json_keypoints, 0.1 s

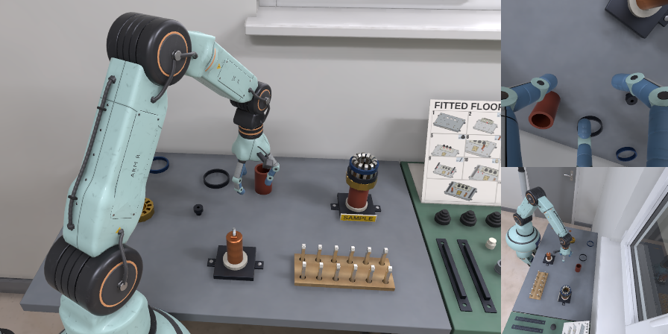R 419 -237 1010, 0 0 -100, 0 100 0, 72, tips 0 -44 147, 38 22 147, -38 22 146. Base. Camera -472 -295 1755, 78 5 -62, 6 -100 -1
{"arm": {"points": [418.9, -237.5, 1130.1, 418.5, -283.0, 1010.0, 418.5, -191.4, 1010.2], "thumb": [0.0, -43.9, 146.7], "index": [38.1, 21.7, 146.5], "middle": [-37.8, 21.7, 146.1]}, "base": [0.0, 0.0, 0.000]}

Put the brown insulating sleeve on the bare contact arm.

{"arm": {"points": [476.1, -249.4, 1122.1, 476.9, -295.2, 1002.0, 476.9, -203.3, 1002.1], "thumb": [0.0, -44.6, 146.7], "index": [37.9, 21.5, 146.5], "middle": [-37.7, 21.6, 146.2]}, "base": [-0.1, -0.1, 0.000]}
